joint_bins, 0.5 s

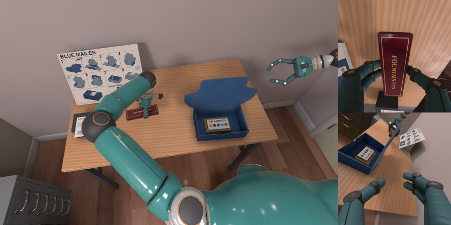R joints 71 74 -36 79 134 -69 -18, 586 -235 240, 20 84 -50, 78 18 60, 37, tips 0 -28 145, 12 26 146, -12 27 146. L joints 115 74 -107 89 98 -77 43, 539 378 97, -2 21 -98, -99 -12 -1, 46, tips 0 31 145, 12 -32 146, -12 -32 147. Torso joints 434. Base. Camera 40 252 880, 52 0 -85, -8 -100 -5

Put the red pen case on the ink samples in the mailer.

85 125 156 158 168 157 152 80 128 128 128 128 129 128 128 128 128 146 114 134 189 130 118 196 62 128 128 128 128 128 128 128 128 128 129 128 128 128
